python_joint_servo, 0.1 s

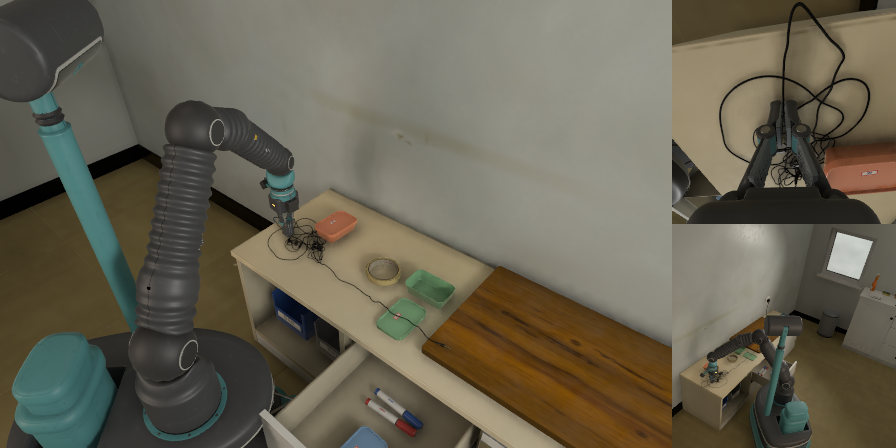R joints -68 30 104 0 46 119, 263 510 417, 0 0 -100, 77 64 0, 1. Torso joints 89. Camera 399 -596 1282, 0 79 -61, 100 -4 -4
arm.servo_j([-1.193, 0.531, 1.808, -0.004, 0.803, 2.069])
arm.gripper.move(0.001)
torso.move(0.089)

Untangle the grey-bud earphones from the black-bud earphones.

arm.gripper.move(0.000)
